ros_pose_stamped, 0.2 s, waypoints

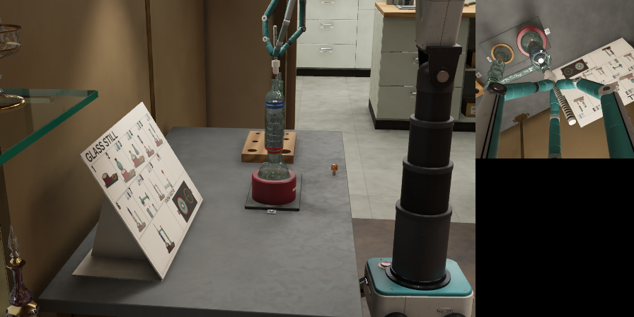R 456 222 391, 27 17 -95, 80 51 32, 4, tips 0 -9 199, 7 4 199, -7 4 199. Base. Camera 488 1763 648, 4 -94 -33, -100 -4 -1
pose: {position: {x: 0.4558, y: 0.2216, z: 0.3909}, orientation: {x: 0.477, y: 0.864, z: 0.140, w: 0.080}}
gripper: {position: 0.0037}
thumb: {thumb_x: 0.0000, thumb_y: -0.0086, thumb_z: 0.1986}
index: {index_x: 0.0071, index_y: 0.0043, index_z: 0.1992}
middle: {middle_x: -0.0068, middle_y: 0.0038, middle_z: 0.1994}
base: {forward: 0.0000, left: 0.0000, turn_left: 0.000}

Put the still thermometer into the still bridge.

pose: {position: {x: 0.4559, y: 0.2215, z: 0.3910}, orientation: {x: 0.477, y: 0.864, z: 0.140, w: 0.080}}
gripper: {position: 0.0000}
thumb: {thumb_x: 0.0000, thumb_y: -0.0025, thumb_z: 0.1966}
index: {index_x: -0.0029, index_y: -0.0017, index_z: 0.1952}
middle: {middle_x: 0.0028, middle_y: -0.0009, middle_z: 0.1959}
base: {forward: 0.0000, left: 0.0001, turn_left: 0.000}
